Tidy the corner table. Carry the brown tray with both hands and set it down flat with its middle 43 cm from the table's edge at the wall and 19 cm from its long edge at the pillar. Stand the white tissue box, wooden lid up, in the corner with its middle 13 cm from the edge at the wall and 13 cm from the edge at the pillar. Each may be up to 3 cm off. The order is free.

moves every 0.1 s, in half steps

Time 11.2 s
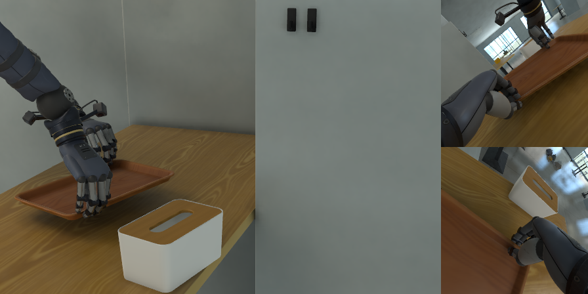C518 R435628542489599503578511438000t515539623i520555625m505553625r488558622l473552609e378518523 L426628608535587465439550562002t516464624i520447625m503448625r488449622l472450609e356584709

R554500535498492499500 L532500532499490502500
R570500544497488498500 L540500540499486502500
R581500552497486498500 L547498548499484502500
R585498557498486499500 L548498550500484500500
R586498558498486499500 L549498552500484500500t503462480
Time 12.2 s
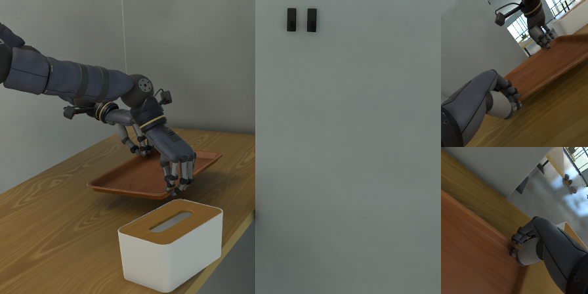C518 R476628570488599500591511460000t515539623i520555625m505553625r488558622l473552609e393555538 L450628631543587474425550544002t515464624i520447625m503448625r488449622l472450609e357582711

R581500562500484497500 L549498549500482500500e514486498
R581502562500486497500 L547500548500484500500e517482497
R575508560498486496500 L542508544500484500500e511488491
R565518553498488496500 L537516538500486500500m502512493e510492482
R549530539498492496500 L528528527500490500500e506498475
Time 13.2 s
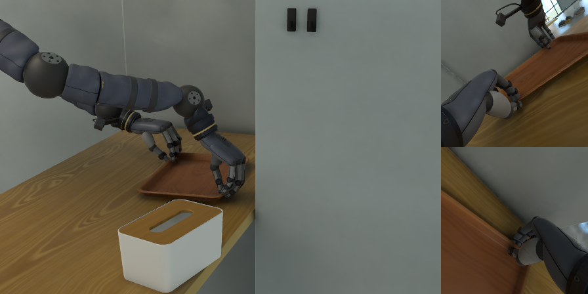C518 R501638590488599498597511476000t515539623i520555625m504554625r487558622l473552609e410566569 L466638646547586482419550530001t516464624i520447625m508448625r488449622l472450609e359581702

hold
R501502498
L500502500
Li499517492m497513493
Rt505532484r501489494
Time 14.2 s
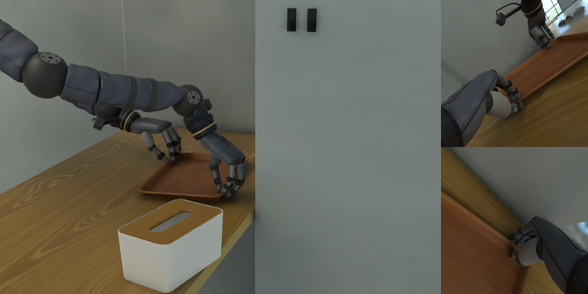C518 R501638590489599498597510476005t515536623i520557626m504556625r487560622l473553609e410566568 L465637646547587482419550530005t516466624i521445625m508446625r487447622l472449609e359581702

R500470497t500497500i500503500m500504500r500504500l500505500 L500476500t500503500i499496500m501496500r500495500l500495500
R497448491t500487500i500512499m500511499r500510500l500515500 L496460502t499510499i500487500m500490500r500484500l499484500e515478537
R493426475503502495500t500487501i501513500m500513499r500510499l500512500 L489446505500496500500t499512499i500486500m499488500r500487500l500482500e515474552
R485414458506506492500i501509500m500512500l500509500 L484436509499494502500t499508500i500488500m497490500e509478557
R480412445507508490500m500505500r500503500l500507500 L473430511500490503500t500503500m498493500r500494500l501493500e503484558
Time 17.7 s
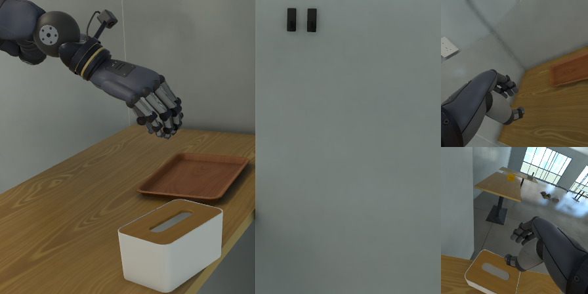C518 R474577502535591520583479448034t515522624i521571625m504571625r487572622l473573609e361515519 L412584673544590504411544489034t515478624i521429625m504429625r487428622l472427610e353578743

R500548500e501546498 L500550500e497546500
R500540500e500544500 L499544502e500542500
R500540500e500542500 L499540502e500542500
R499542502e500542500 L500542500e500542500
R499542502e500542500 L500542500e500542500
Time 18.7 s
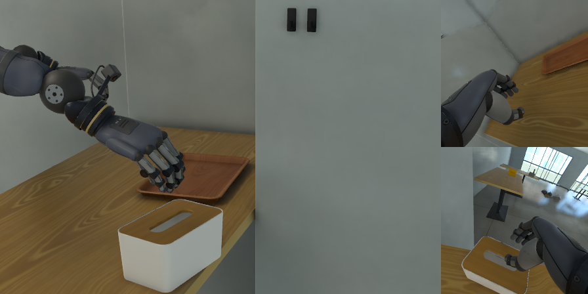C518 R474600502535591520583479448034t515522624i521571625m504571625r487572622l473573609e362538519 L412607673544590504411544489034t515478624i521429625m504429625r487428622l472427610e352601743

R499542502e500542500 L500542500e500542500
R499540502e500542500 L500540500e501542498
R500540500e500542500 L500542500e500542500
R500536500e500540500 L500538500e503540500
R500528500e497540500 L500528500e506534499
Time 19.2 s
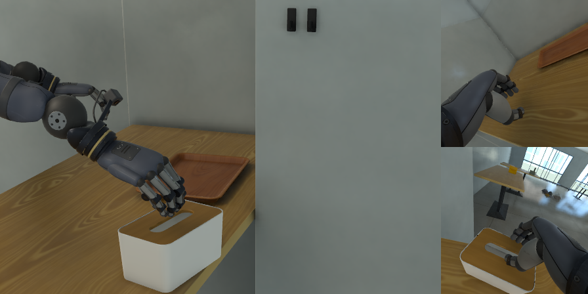C518 R474610502535591520583479448034t515522624i521571625m504571625r487572622l473573609e361549519 L412618673544590504411544489034t515478624i521429625m504429625r487428622l472427610e352612743

R500516500e497526500 L500514500e506522499
hold
hold
hold
hold
hold
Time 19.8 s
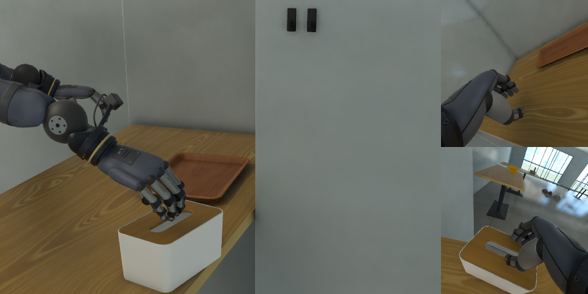C518 R474611502535591520583479448034t515522624i521571625m504571625r487572622l473573609e361552519 L412619673544590504411544489034t515478624i521429625m504429625r487428622l472427610e353615742

Rt500495501i500508500m500503501
Rt500477501i500527498m500518500r500509500l499504500
Rt498459494i500545490m500534496r500529498l499514499
Rt500452484i500542486m500548486r500541492l496535489
Rt501464481i500531484m500540483r500545484l494543478
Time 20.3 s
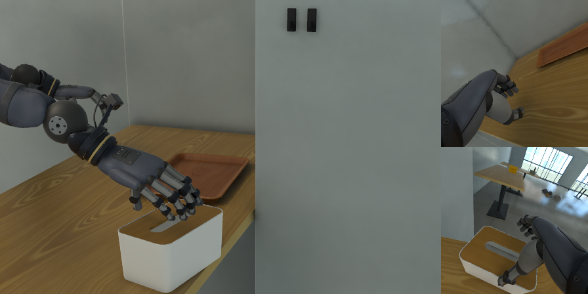C518 R474611502535591520583479448096t514475617i521619615m504615618r487607618l469600604e361552519 L412619673544590504411544489034t515478624i521429625m504429625r487428622l472427610e353615742

Rt499482487m500524487l497533477
Rt501494494l502515486
Rr500506496l503505494
Rt501503502i500497503m500497503r500497503l503496504
R499506502t500510508i500489509m500489509r500495504
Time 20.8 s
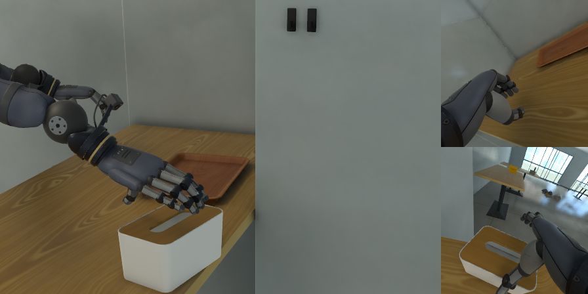C518 R474612502536591520583479448096t515466608i521627609m504628610r487627608l471620589e361552519 L412619673544590504411544489034t515478624i521429625m504429625r487428622l472427610e353615743

R499514502i500497502m500498501l501498502
R499524502t500499500i500498501m500498501l500499501
R498530499t500499500i500496503m500496504r500495504l500498502
R498534499500498500500t501500500i500497503m500496504
R500532500t500503502i500496504m500495504
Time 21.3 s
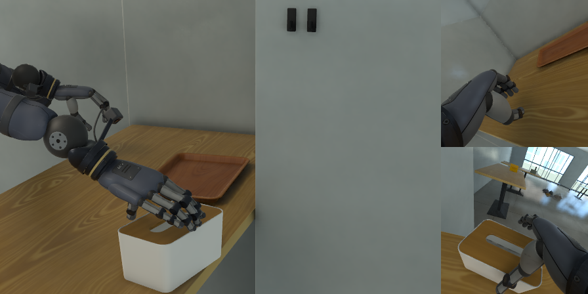C518 R474618502535591520583479448096t515471613i521620615m504621616r487621613l471617593e362554519 L412619673544590504411544489034t515478624i521429625m504429625r487428622l472427610e353615742

R500528500t500504502m500498501
R500524500t500504502i500497501m500498500
R499518502t500515507i500490504m500494502
R500514500t500501500i500500499m500500501
Ri500503499m500502500
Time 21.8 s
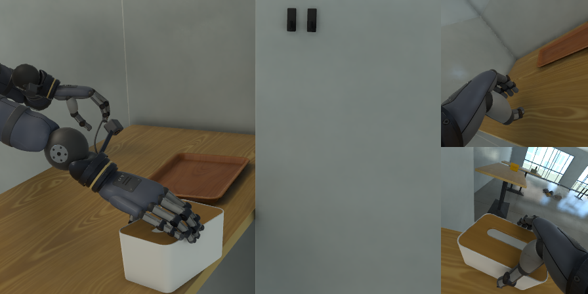C518 R474623502535591520583479449096t516478617i521617617m504617618r487620614l471616593e364556519 L412619673544590504411544489034t515478624i521429625m504429625r487428622l472427610e353615742

R500508500t499494497i500504498m500503499
hold
Ri501500500
Ri500497502m500496502r500497502l500497502 L499500502
Ri500495503m500495503r500495503l500496504
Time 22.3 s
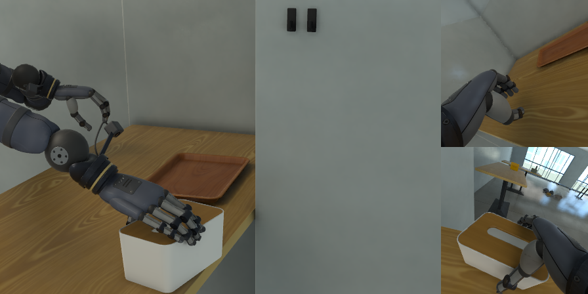C518 R474624502535591520583479449096t515474615i521618617m504617619r487618615l471615594e364556519 L412619673544590504411544489034t515478624i521429625m504429625r487428622l472427610e353615743

Ri500495503m500495503r500495503
Ri499500500m500496503r500496503l500501499
Ri500501499m500496503r500496503
Rm500495503r500501500
Rt500508504i500495503m500498500r500498501l501500500
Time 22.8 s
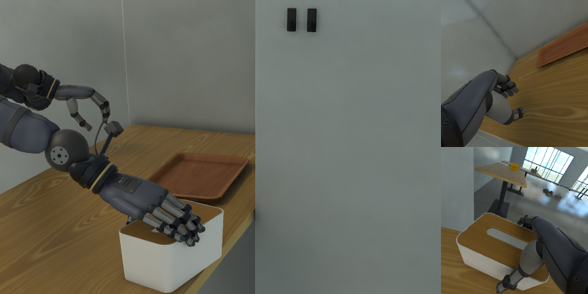C518 R474624502535591520583479449096t515474615i521617617m504612623r487615617l471615594e364556519 L412619673544590504411544489034t515478624i521429625m504429625r487428622l472427610e353615743

Rt501518507i500490505m500496500r500496501l500501500
Rt501526508i499485505m500493500r500494502
Rt501521506m500492501r500494502l500499501
Rt500519505i499483505m500489502
R502500501r500495502l500499501
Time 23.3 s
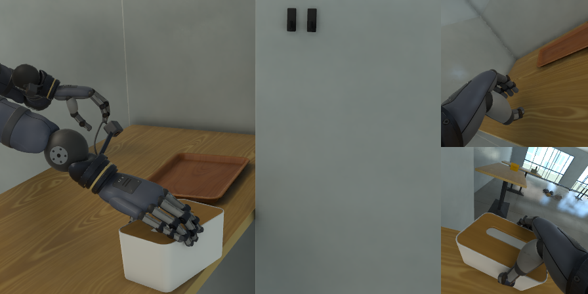C518 R474624502536591520583479449096t515486620i521614619m504611622r487612618l472614595e364556519 L412619673544590504411544489034t515478624i521429625m504429625r487428622l472427610e353615743

R502494501i500483506m500489502l500499501
R502484501r500495502
R500470500
R500460500t498516504l500499501
R499454502
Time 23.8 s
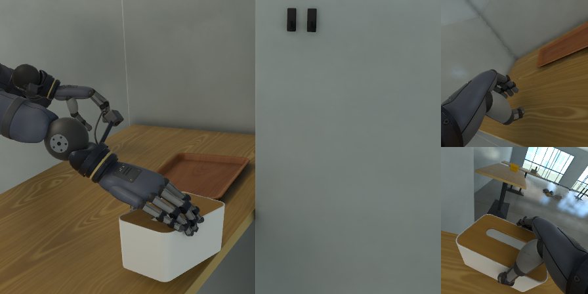C518 R474618502535591520583479449096t515486620i521613620m503610623r488611619l472613596e363555519 L412619673544590504411544489034t515478624i521429625m504429625r487428622l472427610e353615743

R497458500
R498466499
R502480501
R500492500
Rt498515503m501489502r500494502l500499501
hold
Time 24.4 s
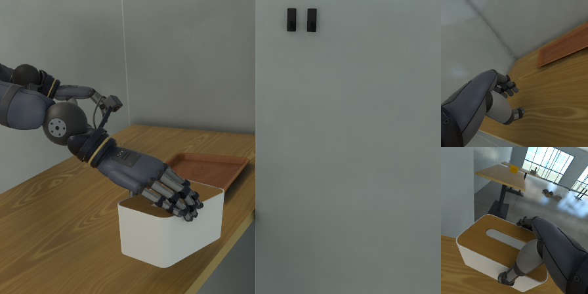C518 R474612502535591520583479449096t515486621i521613620m503610623r487611619l472613596e361553519 L412619673544590504411544489034t515478624i521429625m504429625r487428622l472427610e353615743

R500496503
R503492517
R506486533
R510482558500496500500t497514503i500483505m502489501l500499501
R514482581
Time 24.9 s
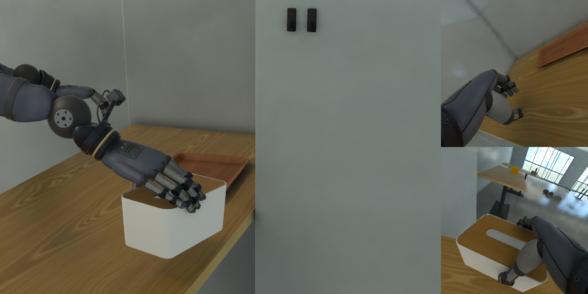C518 R476610509535591521584479449096t515487621i521613620m504610623r487611619l472612597e362550520 L412619673544590504411544489034t515478624i521429625m504429625r487428622l472427610e353615743

R519490596500494500500
R521494603500494500500t497513503r500493502l499491506
R523496606501494498500
R524498605501494498500
R524500605501494498500t495513503m501489501r500495502l500499501
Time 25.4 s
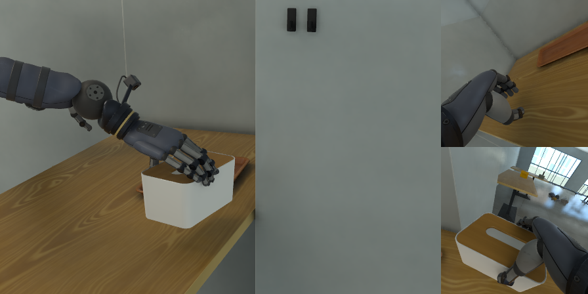C518 R481609535534591522586479454096t516486621i521613620m504610623r487610619l472609599e367550521 L412619673544590504411544489034t515478624i521429625m504429625r487428622l472427610e353615743

R524498605500494500500
R524498605502494501500i500483505l501495503
R524498605502494501500r501493502l500493505
R524500605501494498500
R526500603501494498500
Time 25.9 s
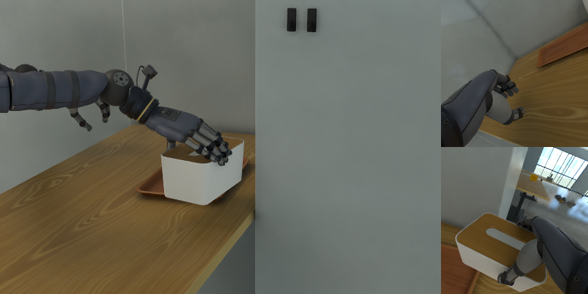C518 R488609563533591524589479458096t515486621i521613620m504610623r487610619l472609599e379567523 L412619673544590504411544489034t515478624i521429625m504429625r487428622l472427610e353615743

R527500604500492500500
R527498604500492500500
R527498604500494500500
R527498604500494500500
R529498605501494498500
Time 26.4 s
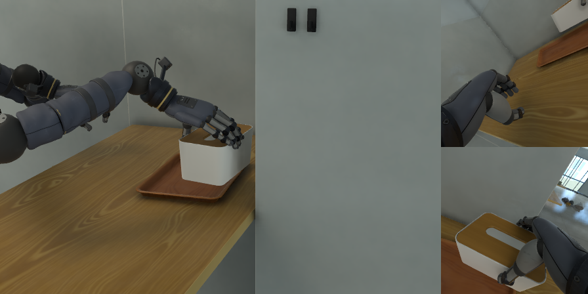C518 R495609591531591526591480464096t516485621i521613620m504610623r487610619l472609599e397592538 L412619673544590504411544489034t515478624i521429625m504429625r487428622l472427610e353615743

R529498605501494498500
R528498603500494500500
R528498603498494499500
R530498604500494497500t495513502i500482505m502488501r501492502
R530498604501494498500
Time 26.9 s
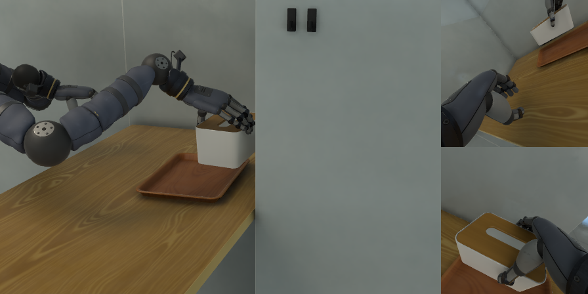C518 R503609618530591527593479469096t516486621i521613620m504610623r487610619l472609599e411600560 L412619673544590504411544489034t515478624i521429625m504429625r487428622l472427610e353615743

R531498602500494500500e540498586
R529500601500494500500e535492586
R531498602501494498500e530490587
R531498602501494498500
R532498601501494498500
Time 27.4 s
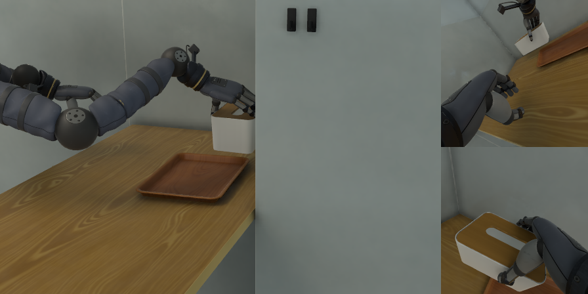C518 R511609646528591529594479474096t516486621i521613620m504610623r487610619l472609599e420598584 L412619673544590504411544489034t515478624i521429625m504429625r487428622l472427610e353615743

R532498601501494498500
R534500602501494498500
R533502599500494500500
R530518587500496500500
R525538573501498498500
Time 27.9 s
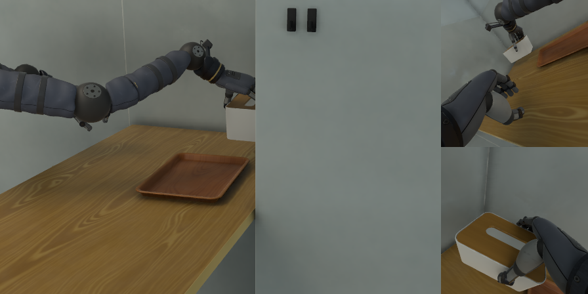C518 R520610672526592531596480479096t516486621i521613620m504610623r487610619l472609599e423590612 L412619673544590504411544489034t515478624i521429625m504429625r487428622l472427610e353615743

R517552546501498498500i500481505l501494504
R510554524
R505548506
R502536501
R500520500
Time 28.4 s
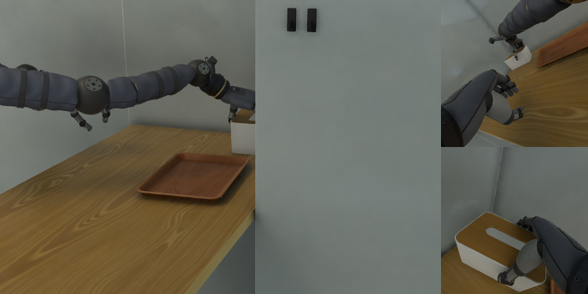C518 R523623679526591531596479480096t516486621i521613620m504610624r487610619l473609599e420589622 L413619673544590504411544489034t515478624i521429625m504429625r487428622l472427610e353615743

hold
Rm501487502r501492503l499495504
hold
Rt496511503i500485505m501490502r501494502l499496503
Rt498504501i500495502m500496500r500497501l500499501
R500502497t500500499i500501499m500501499r500500499l500501499
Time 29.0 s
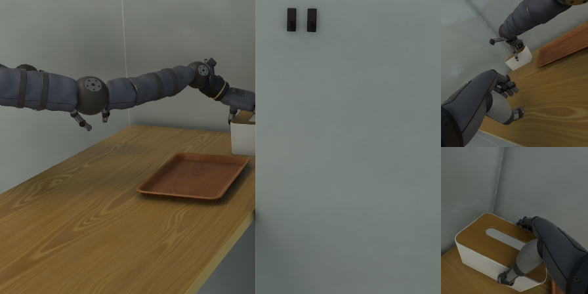C518 R523623679527591531596478480096t516485621i522613620m504610624r488611619l473609599e420589622 L412619673544590504411544489034t515478624i521429625m504429625r487428622l472427610e353615743

R500500497t500499499i500502499m500502499r500501499
R501494498t496497499i500502498m500503498r500502498l500502498
R498476499t500496498i500504497m500504497r500504497l500503497
R496456499t504488494i500508493m500511491r500507495l499511491
R483432500t502489494i499506496r500510493l498510492
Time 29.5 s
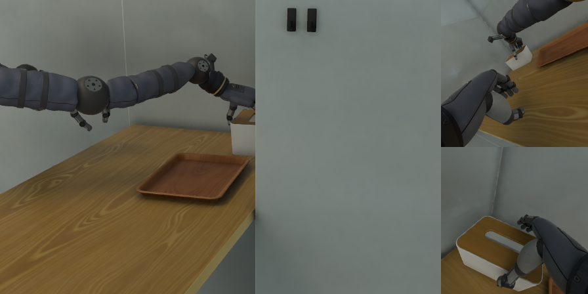C518 R522619679527591531596479480096t517478618i522619615m504617619r488616615l473612597e421588621 L412619673544590504411544489034t515478624i521429625m504429625r487428622l472427610e353615743

R466418500t497493496m500507495r500508495l499506495e513492460
R443422497t497497498m500502499l499503497
R423438495t498499499
R409462498
R405478497
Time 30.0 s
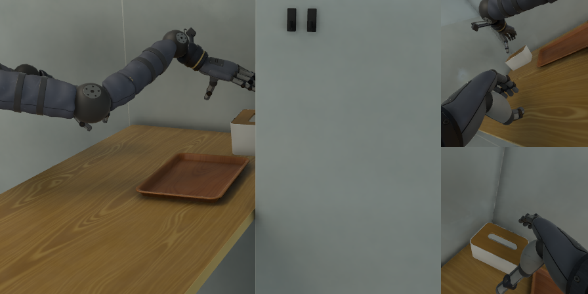C518 R506601678527591531596479480096t515470613i521623613m504624614r488624610l471619590e423592608 L412619673544590504411544489034t515478624i521429625m504429625r487428622l472427610e353615743

R413494498
R426502497
R445508498
R460508499
R478504500
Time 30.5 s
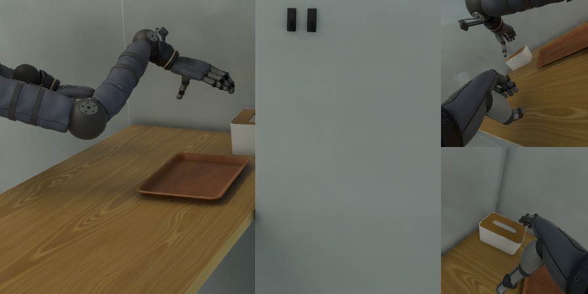C518 R489601678527591531596479480096t515470613i521623613m504623614r488624610l471619590e421599601 L412619673544590504411544489034t515478624i521429625m504429625r487428622l472427610e353615743

hold
hold
hold
hold
hold
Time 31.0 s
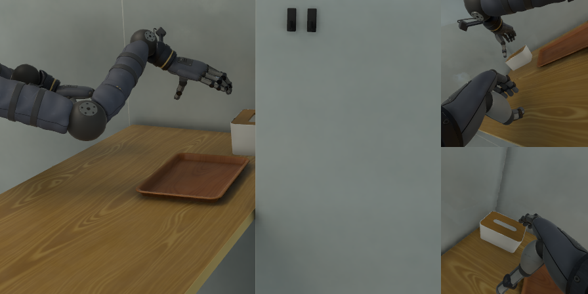C518 R488601677526591531596479480096t515470613i521623613m504623614r488624610l471619590e421599601 L412619673544590504411544489034t515478624i521429625m504429625r487428622l472427610e353615743

hold
hold
hold
hold
hold
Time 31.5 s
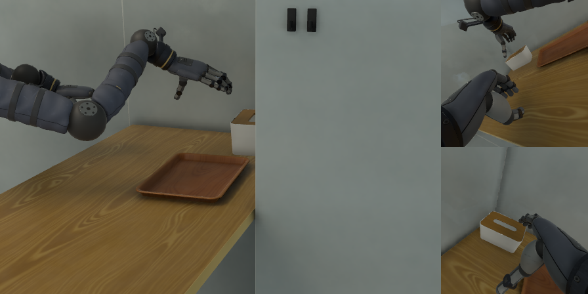C518 R488601677526591531596479480096t515470613i521623613m504623614r488624610l471619590e421599601 L412619673544590504411544489034t515478624i521429625m504429625r487428622l472427610e353615743

done
